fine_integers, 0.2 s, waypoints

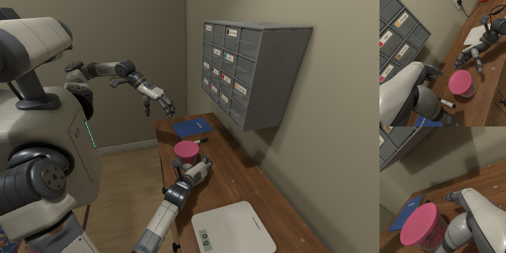R 431 68 68, 1 94 -33, 100 0 2, 96, tips 15 -20 119, 21 110 122, 4 114 120, -13 115 117, -28 111 98. L 326 211 228, 16 -9 -98, -77 61 -18, 96, tips 15 10 124, 21 -104 124, 4 -105 125, -13 -105 122, -28 -101 104. Camera 272 -451 592, 23 80 -55, 96 -28 0
43070,6841,6799,-14450,-14637,-10506,9600,1476,-1975,11856,2055,11001,12240,388,11435,12047,-1254,11484,11733,-2821,11068,9786,32625,21054,22830,-13192,27227,-2306,9600,1501,1034,12361,2104,-10401,12438,394,-10450,12515,-1266,-10518,12199,-2790,-10088,10417

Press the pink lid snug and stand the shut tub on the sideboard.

42963,3207,9278,-14429,-14652,-10516,9600,1486,-1997,11844,2105,11441,11935,392,11471,12026,-1245,11452,11720,-2809,11122,9765,32636,21050,22825,-13196,27223,-2298,9600,1520,1042,12368,2109,-10462,12428,389,-10456,12509,-1261,-10514,12203,-2843,-10294,10298
